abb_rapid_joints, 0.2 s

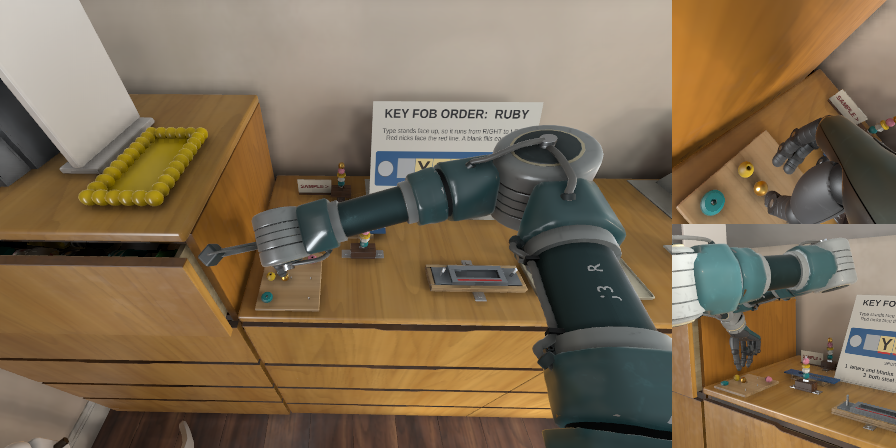R joints 96 15 -107 111 -129 71 -89, 482 117 66, 0 0 -100, 96 29 0, 26, tips 15 26 125, 24 67 126, 6 67 125, -10 40 66, -21 39 60. Torso joints 853. Base. Head 0 46. Camera 135 -2 545, 70 0 -72, 0 -100 0
MoveAbsJ [95.8,14.8,-106.7,111.1,-129.2,70.7,-89.1], vmax, fine, tool0;
g_MoveTo 25.9;
Set_thumb [14.9,26.0,124.5];
Set_index [23.6,66.9,125.5];
Set_middle [6.2,67.1,125.2];
Set_ring [-10.1,40.3,65.7];
Set_little [-21.3,38.9,59.6];
Set_torso [852.7];
Set_base [0.0,0.0,0.0];
Set_head [0.0,45.7];

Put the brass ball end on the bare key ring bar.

MoveAbsJ [94.0,13.8,-107.9,110.3,-131.1,71.9,-86.5], vmax, fine, tool0;
Set_thumb [15.0,25.9,124.5];
Set_index [23.6,66.6,125.5];
Set_middle [6.3,67.8,125.3];
Set_ring [-10.1,40.3,65.6];
Set_little [-21.0,38.9,59.7];
Set_base [-0.1,0.1,0.0];
